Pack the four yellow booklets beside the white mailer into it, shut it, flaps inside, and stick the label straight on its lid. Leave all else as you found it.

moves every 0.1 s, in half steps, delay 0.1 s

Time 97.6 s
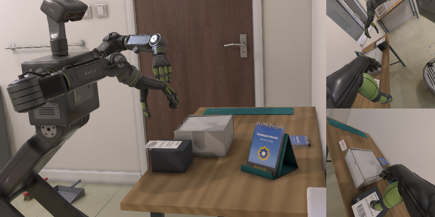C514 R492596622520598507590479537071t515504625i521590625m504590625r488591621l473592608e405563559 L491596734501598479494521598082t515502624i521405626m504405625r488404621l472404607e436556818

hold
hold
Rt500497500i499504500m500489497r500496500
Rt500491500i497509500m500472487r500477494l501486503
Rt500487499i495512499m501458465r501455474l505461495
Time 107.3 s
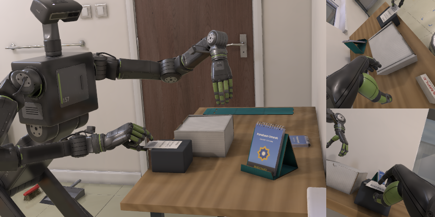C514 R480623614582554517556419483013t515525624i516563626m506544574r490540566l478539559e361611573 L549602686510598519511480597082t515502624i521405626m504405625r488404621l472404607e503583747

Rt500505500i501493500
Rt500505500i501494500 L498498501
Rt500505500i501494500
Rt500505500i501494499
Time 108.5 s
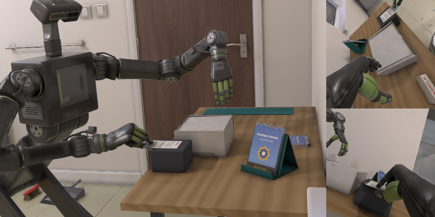C514 R480623614583554517556419483000t515537624i517552626m506544571r490540563l479539557e361611574 L549602686510598519511480597082t515502624i521405626m504405625r488404621l472404607e503583747

Rm500500497l500500498
R498498501m500500497r500500497l500500498
R500492500
R503482501i501493497m500500497r500501498l500501498
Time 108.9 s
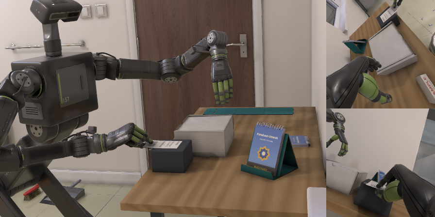C514 R480623614583554517556419483000t515537624i517551626m506544568r490540560l479539554e361611574 L549602686510598519511480597082t515502624i521405626m504405625r488404621l472404607e503583747

R506470499
R508460498t501506498i501493497m500501498r500501499l500501499
R508456498
R506456499i501494498r500501499l500501500
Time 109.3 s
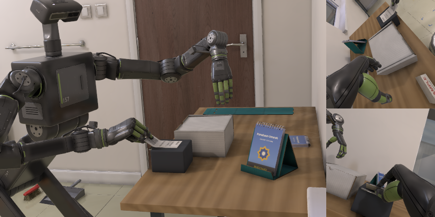C514 R482616613583554517556419482000t515538624i517549625m506544565r490541558l478540552e364607571 L549602686510598519511480597082t515502624i521405626m504405625r488404621l472404607e503583747

R506456499
R508456498e514470485
R510454497499498498500e517468485
R510452497
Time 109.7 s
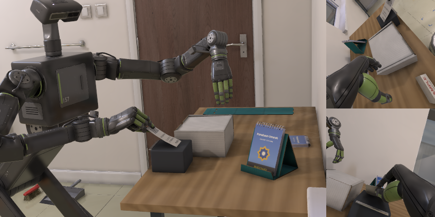C514 R484608613583554517556419482000t515538624i517549625m506545565r490542558l478541552e366603569 L549602686510598519511480597082t515502624i521405626m504405625r488404621l472404607e503583747

R510450497500500500500
R508448498
R506456499
R504468500
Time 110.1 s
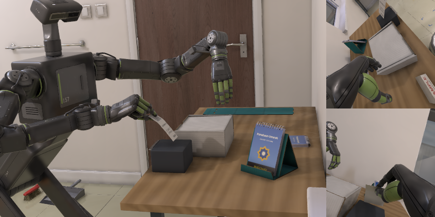C514 R487596612583553517556419483000t515538624i517549625m506545565r490542558l478541552e370595566 L549602686510598519511480597082t515502624i521405626m504405625r488404621l472404607e503583747

R502482499
hold
hold
hold
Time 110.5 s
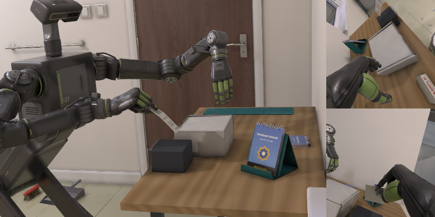C514 R487594612583554517556419483000t515538624i517549625m506545565r490542558l478541552e371594566 L549602686510598519511480597082t515502624i521405626m504405625r488404621l472404607e503583747

R509496516501502497500 L492504502
R525492534504504495500 L489508504
R539490551508504493500e573530518 L497500502
R551490563508506491500e587538526 L506490499499500498500
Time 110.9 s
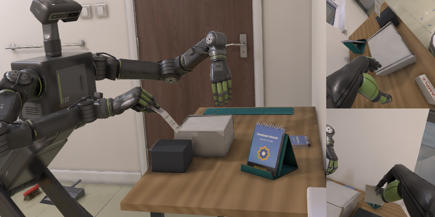C514 R490593615584552517554418481000t515538624i517549625m506545565r490542558l478541552e376596567 L548603687510598519511479597082t515502624i521405626m504405625r488404621l472404607e503584748

R558492568e597534536
R561498569502502496500e596528541
R563496568502502496500e592522546
R564496569502502496500e591520553
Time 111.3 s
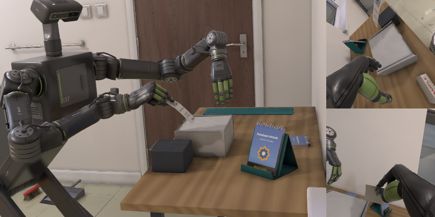C514 R503592629586547517550417476000t515538624i517549625m506545565r490542558l478541552e396603574 L549602686511598519511480597082t515502624i521405626m504405625r488404621l472404607e503583747

R564496569503502498500e585516559
R562496566503502498500e577514561
R561496564502502496500e571510565 L497496499
R555502558502502496500e560510563
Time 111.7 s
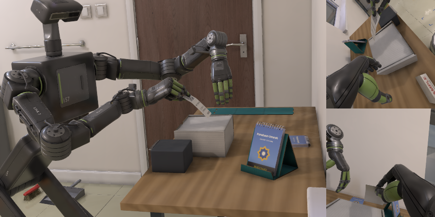C514 R518592644588545517548417473000t515538624i517549625m506545565r490542558l478541552e414607587 L549602687511598519511480597082t515502624i521405626m504405625r488404621l472404607e503584748

R535510540
R516522519
R503514505
hold
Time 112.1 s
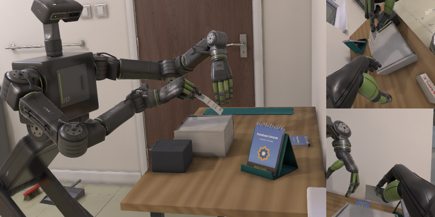C514 R527594654588544516547416472000t515538624i517549625m506545565r490542558l478541552e422610597 L549602687511598519511480597082t515502624i521405626m504405625r488404621l472404607e503584747

R497498499
hold
R497500499
R498506497
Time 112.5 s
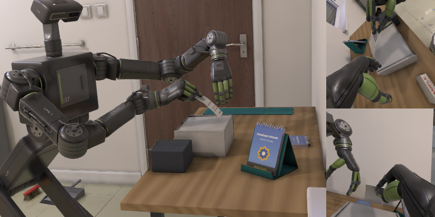C514 R527595654588544516547416472000t515538624i517549625m506545565r490542558l478541552e422610597 L549602687511598519511480597082t515502624i521405626m504405625r488404621l472404607e503584747

R499514494
R500522493
R500526496
R492524498501500497500e489514502
